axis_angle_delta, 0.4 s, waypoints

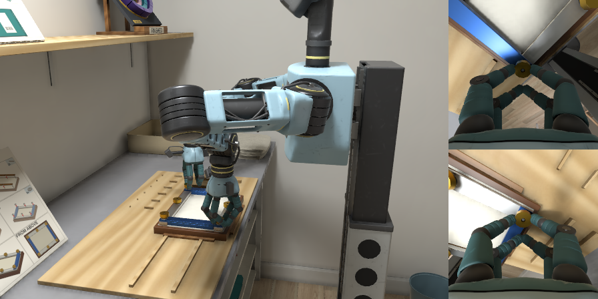R 434 -129 889, 0 -1 -100, 47 -88 1, 18, tips 18 -17 130, 19 17 131, -19 3 127, -19 -7 127. L 278 124 889, -1 0 -100, -75 -66 1, 18, tips 18 16 130, 19 -18 131, -19 -5 127, -19 5 127. Base. Camera 56 1143 1403, 20 -94 -29, -98 -21 0

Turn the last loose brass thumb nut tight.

right position: 0.0 1.8 0.0; rotation: 0.00 -0.01 -1.00 57.7; gripper: 0.3; thumb: 0.0 2.2 -1.0; index: 0.0 -3.2 -1.8; middle: 0.0 -2.0 -1.3; ring: 0.0 2.1 -1.2
left position: 2.0 0.3 0.1; rotation: -0.01 0.00 -1.00 62.4; gripper: 0.4; thumb: 0.0 -2.1 -1.0; index: 0.0 3.0 -1.6; middle: 0.0 1.8 -1.1; ring: 0.0 -1.8 -1.1
base: 0.0 0.0 0.0
